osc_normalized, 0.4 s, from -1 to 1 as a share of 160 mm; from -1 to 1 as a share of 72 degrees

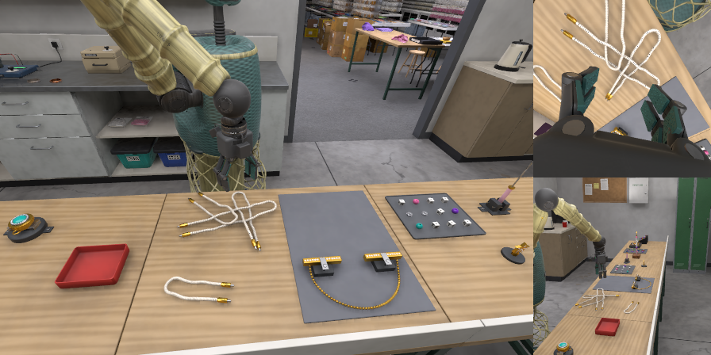R 587 -167 180, 1 0 -100, -15 99 0, 80. Base. Camera 1123 -371 625, -69 39 -61, 47 88 2

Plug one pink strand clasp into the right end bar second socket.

[-0.491, -0.209, -0.372, -0.003, -0.008, 0.105, -0.08, 0.000, 0.000, 0.000]
